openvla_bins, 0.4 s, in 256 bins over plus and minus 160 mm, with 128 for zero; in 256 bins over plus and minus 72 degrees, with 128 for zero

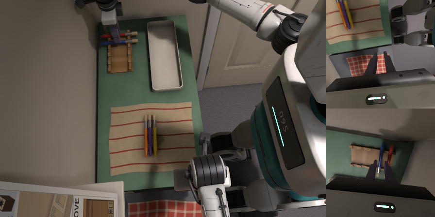R -180 -285 1029, 3 38 92, -9 -92 39, 26. L 93 222 752, 3 38 92, 100 -6 0, 24. Base. Camera 1674, -3 -38 -92

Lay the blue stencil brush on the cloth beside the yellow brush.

128 131 136 128 128 128 52 128 128 128 128 128 128 47 128 128 128
